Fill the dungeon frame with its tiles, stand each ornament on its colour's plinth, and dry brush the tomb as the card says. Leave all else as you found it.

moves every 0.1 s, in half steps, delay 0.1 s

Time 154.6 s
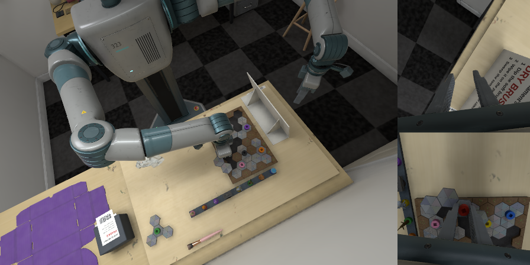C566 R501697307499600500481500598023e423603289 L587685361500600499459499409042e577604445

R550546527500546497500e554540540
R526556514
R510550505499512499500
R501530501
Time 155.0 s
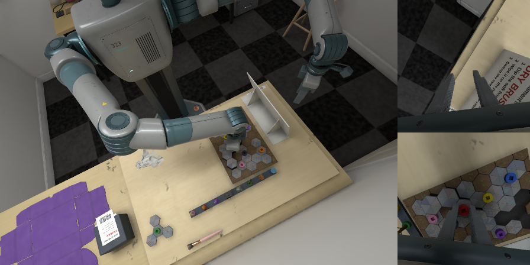C566 R512703313499600500512500599023e433608297 L587686361500600499459499409042e577604445

hold
R496502501
hold
hold
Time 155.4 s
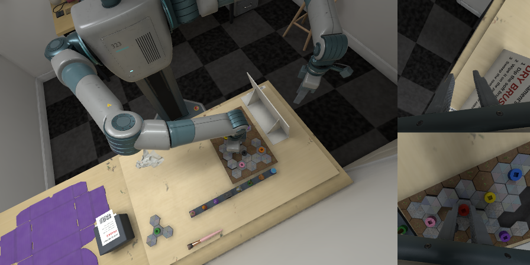C566 R513707313500600500514501599023e434610297 L587685361500600499459499409042e577604445

hold
R497500500
R497502500501500499500
R496506498
R496508498
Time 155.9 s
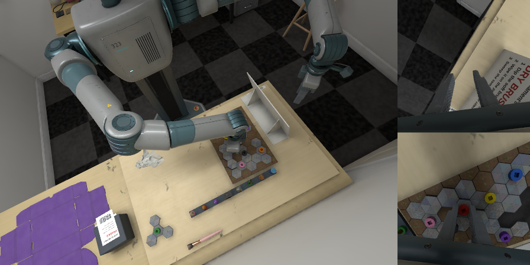C566 R513708313500600500514500599023e434611297 L587685361500600499459499409042e577604445

R497512500
R497512503
hold
hold
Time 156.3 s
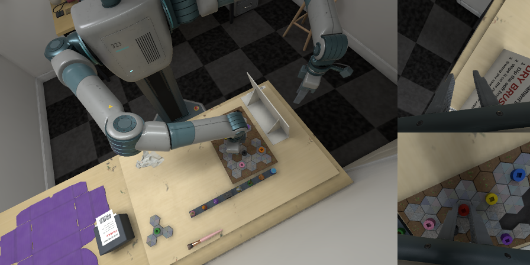C566 R513710313500600500514500599023e434612297 L587685361500600499459499409042e577604445

R497500500
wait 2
R497500500500500500514
R497500500500500500509
hold
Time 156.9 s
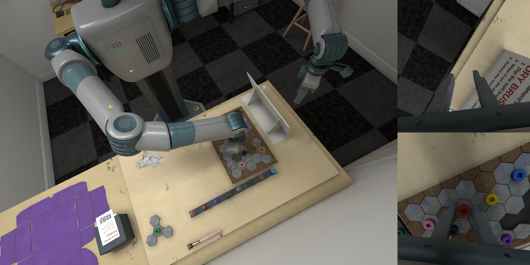C566 R512710313500600500514500599037e434613297 L587685361500600499459499409042e577604445

hold
R497494503
R496478501
R494460500
R489442491499494499500
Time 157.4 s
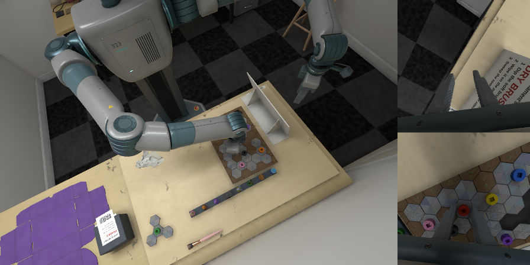C566 R512710313500600500514500599032e434612297 L587685361500600499459499409042e577604445

R477436481500488500510
R459446462500478500500
R438464443500468500500
R416482417500456500500
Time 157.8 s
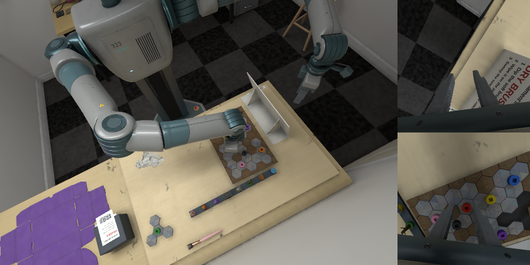C566 R510700310500600500508500600042e430606294 L587685361500600499459499409042e577604445

R400492399500448500500
R389496390501442501500
R386498390501440501500
R385498389500438500500
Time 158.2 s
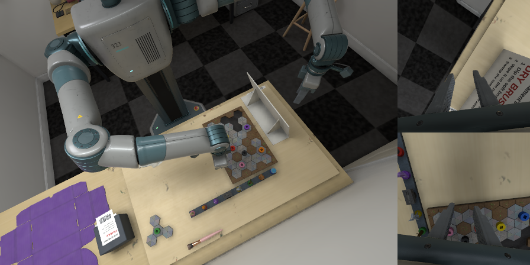C566 R495698294501600500480500598042e414604283 L587685361500600499459499409042e577604445

R386500387499438501500e392504458
R386500387499438501500e396504465
R386500387499438501500e402506471
R386498387500438500500e403510476
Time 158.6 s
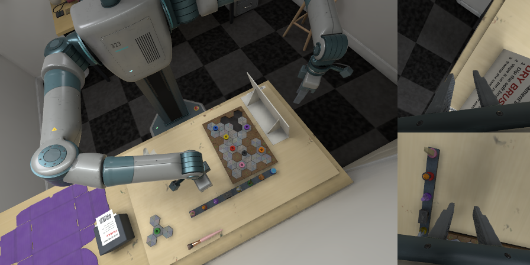C566 R476698275501600500446500584042e394604275 L587685361500600499459499409042e577604445

R386498387500438500500e406508481
R385498389499438501500
R385498389499438501500
R386496387499440501500
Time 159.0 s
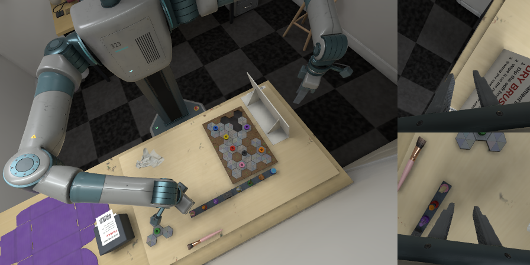C566 R457699256501600500420500560042e377606271 L587686361500600499459499409042e577604445

R388498389500440500500
R396500398499444501500
R407504409499450501500
R426520430499460501500
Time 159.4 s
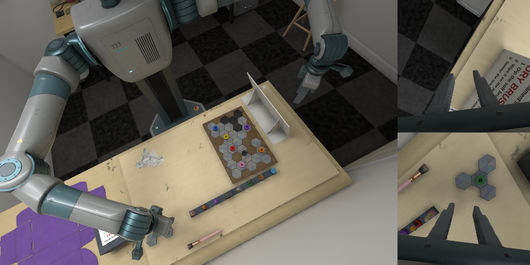C566 R439698237501600501404500529042e363608270 L587685361500600499459499409042e577605445

R445536447499470501500
R466544469499482501500
R484542485
R493528496
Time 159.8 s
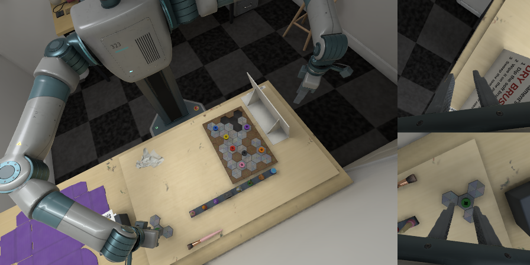C566 R429703226500600501400500509042e359612270 L587685361500600499459499409042e577605445

hold
R497502503499500499500
R497498503
hold
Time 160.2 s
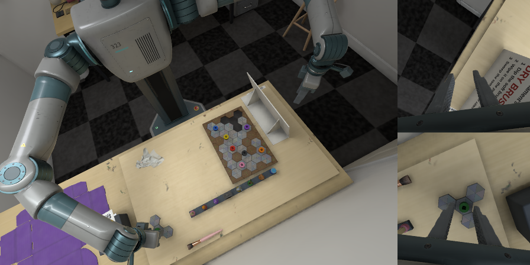C566 R428707225500600500400500508042e360615270 L587685361500600499459499409042e577605445

hold
R497510500
R496522501
R496528501e516514499
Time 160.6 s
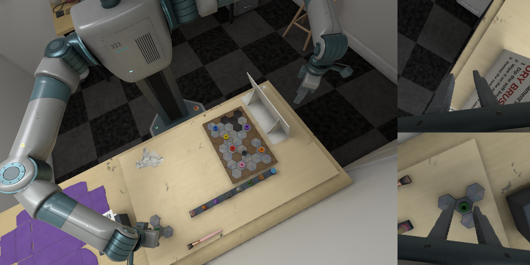C566 R428708225500600500400500508042e359615270 L587685361500600499459499409042e577605445

R496524501
R499516501
R499510501500500500460
R497504503500500500460
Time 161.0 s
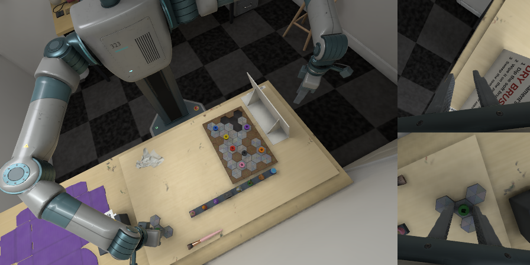C566 R428712226500600500400500508042e360616271 L587685361500600499459499409042e577604445

R497500503500500500463
hold
R499496501
R497478500
R500454503
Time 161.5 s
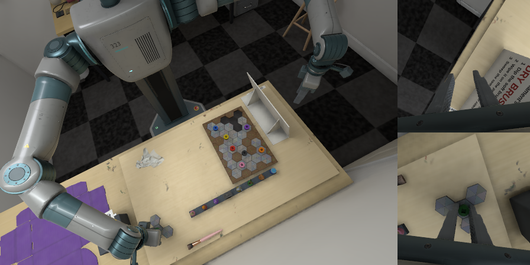C566 R428712226500600500400500508023e360617271 L587685361500600499459499409042e577604445

R507426513500496500500
R516414529500494500500
R535426558500486500500
R557448584500480500500
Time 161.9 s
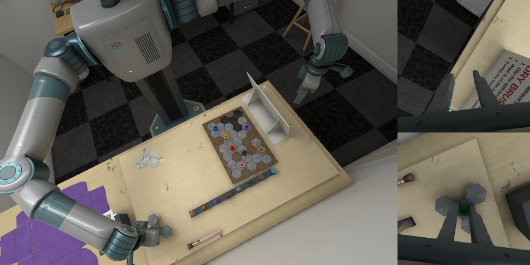C566 R429703227500600500400500506023e359611270 L587685361500600499459499409042e577604445

R576474610500474500500
R586488625501470499500e554486499
R590496632503470500500e559488502
R593498635503468500500e572488504
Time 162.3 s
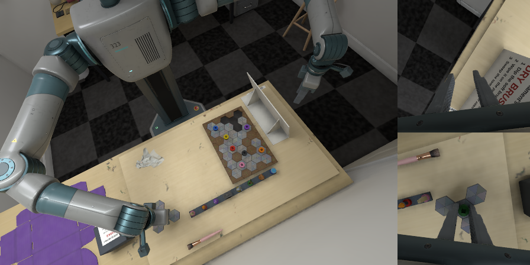C566 R440696243500600499400500493023e362606271 L587685361500600499459499409042e577604445

R592498636503468500500
R593498637501468499500
R595498636501468499500
R593498635500468500500
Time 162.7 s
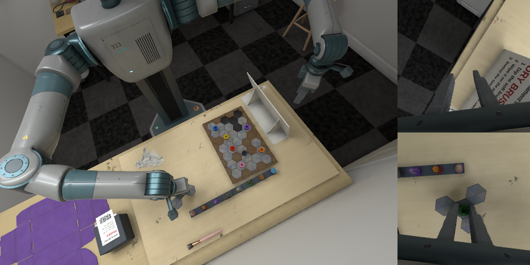C566 R456696266500600500403500474023e375604271 L587685361500600499459499409042e577605445

R593498635500468500500
R592498636500468500500
R592498636501468499500e615502535
R592498636501468499500
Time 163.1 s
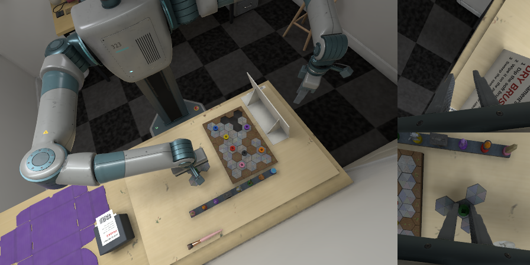C566 R473696289499600500410499457023e392605275 L587685361500600499459499409042e577605445

R593496635501468499500
R593498635501468499500
R593498635500468497500
R593498635500468497500
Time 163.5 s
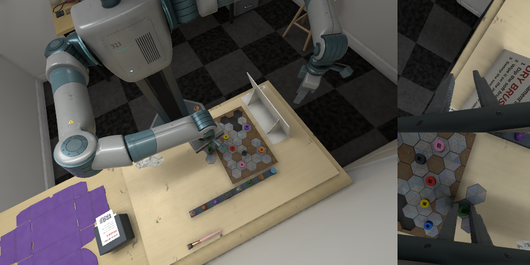C566 R489696311499600500420500441023e412605283 L587685361500600499459499409042e577604445

R593496635499468499500
R590498632500470500500
R581500622500472500500
R569508603501476499500
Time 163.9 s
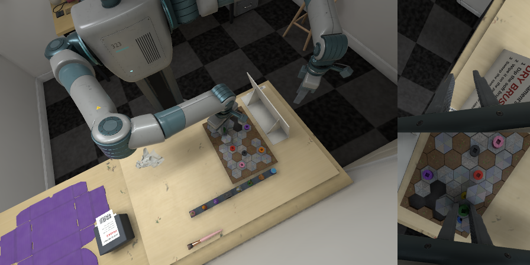C566 R505696334499600500432499427023e432607296 L587685361500600499459499409042e577604445

R551526575500482497500
R534546551500488497500
R517554527
R507548513
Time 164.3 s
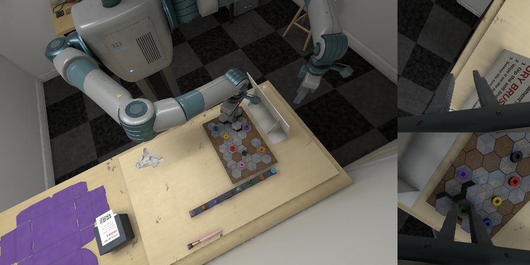C566 R515700349499600500441500419023e444612307 L587685361500600499459499409042e577604445

R500530503
hold
hold
hold
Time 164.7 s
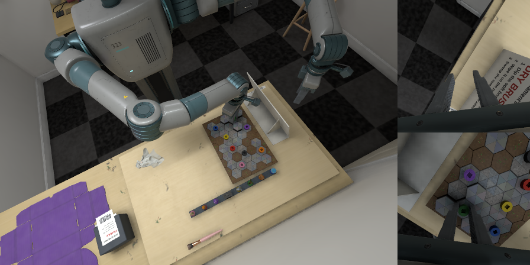C566 R516707350500600500442500418023e445616309 L587685361500600499459499409042e577604445

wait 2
R497500500
R499504499
R499508499
R499512499
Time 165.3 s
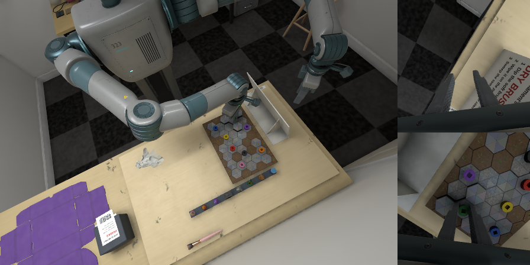C566 R516707350500600500442500418023e445616309 L587685361500600499459499409042e577604445

R497514500
R497514500
R496510501
hold
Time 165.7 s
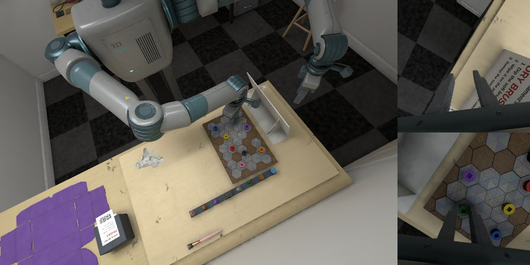C566 R516710350500600500442500418023e445618309 L587685361500600499459499409042e577604445

hold
R499502501500500500515
R499502501500500500509
hold
hold
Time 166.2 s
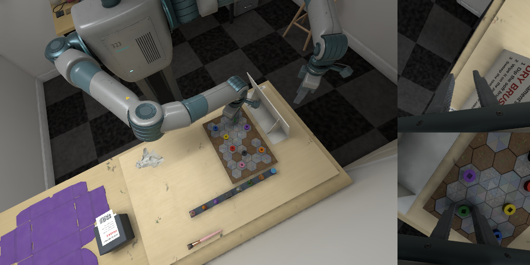C566 R517711350500600500442500419032e445619309 L587685361500600499459499409042e577604445

R496486501
R496470501
R495450494499500499500e499464496
R495436483499502499500
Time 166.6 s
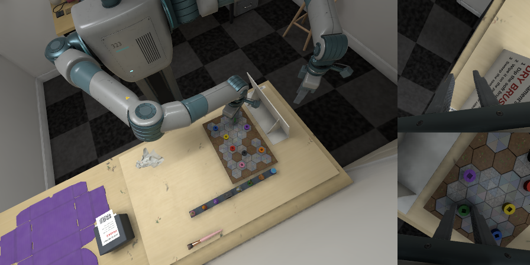C566 R516709350500600500442500418032e445618309 L587685361500600499459499409042e577604445

R491436462497506497519
R487446436496512498500
R483462403494516497500
R480474373493520496500
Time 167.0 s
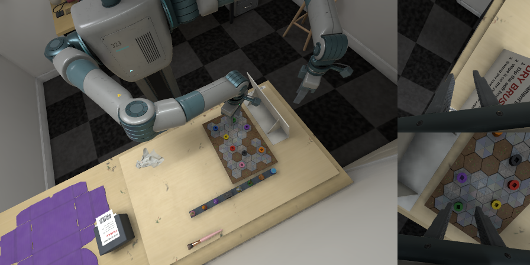C566 R516699344501600499440500420051e442610306 L587685361500600499459499409042e577604445

R475482353492524494500
R474484343492526494500
R474486343492526494500
R475484345492524494500
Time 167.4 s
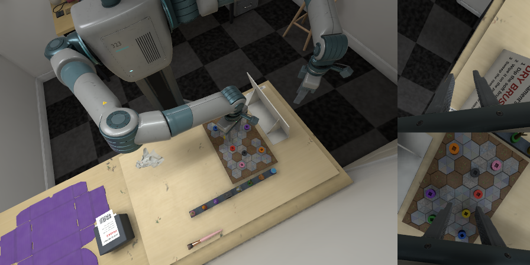C566 R512696321503600494430498429051e433607296 L587685361500600499459499409042e577604445

R474484346490524493500
R474484343490526493500
R474484343490526493500
R474484343490526493500
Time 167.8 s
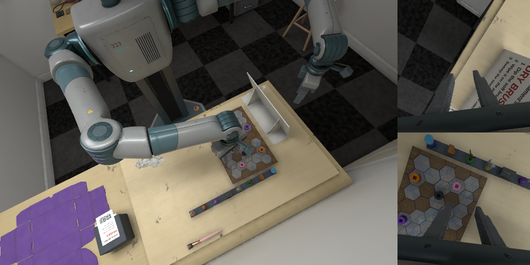C566 R509694295506599489420498440051e423606289 L587685361500600499459499409042e577604445

R475484356490522493500
R477486373493520493500
R482488399495516494500
R487492427496512496500
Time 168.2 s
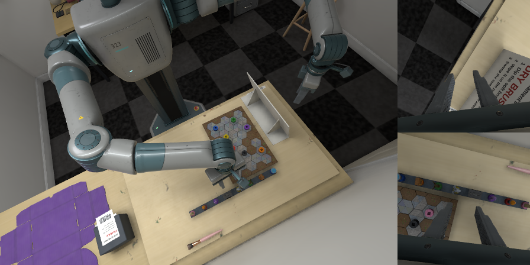C566 R505691270508598484413499451051e416606285 L587685361500600499459499409042e577604445

R492494456496508496500
hold
hold
hold
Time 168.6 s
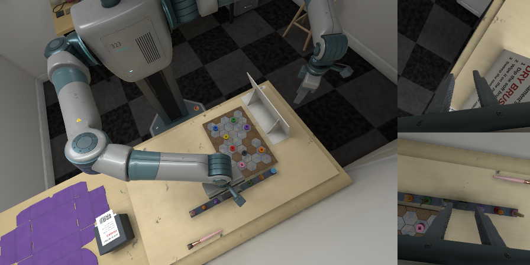C566 R504691260509598482410500457051e414607284 L587685361500600499459499409042e577604445

hold
R492498497 B500501501
R482498489500502500500 B499502504
R470498479500504500500 B497503509
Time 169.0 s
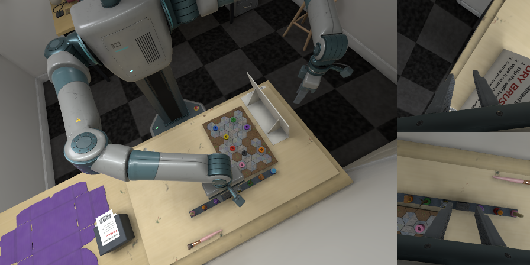C566 R504691260509598481410500457051e414607284 L587685361500600499459499409042e577604445

R457498472500506500500 B496504514
R446496463500508500500 B495505518
R436496455500510500500 B494507520
R431498450500510500500e454494477 B493507521
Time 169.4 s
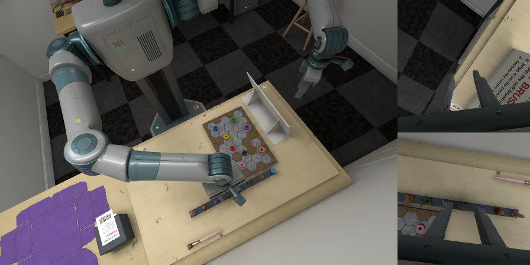C566 R504690260510598481410500456051e415606283 L590685369500600499462499408042e577604453

R430498448500510500500 B494507521
R434498453500510500500 B495506520
R442498456500508500500 B495506517
R453500464500506500500 B496504513
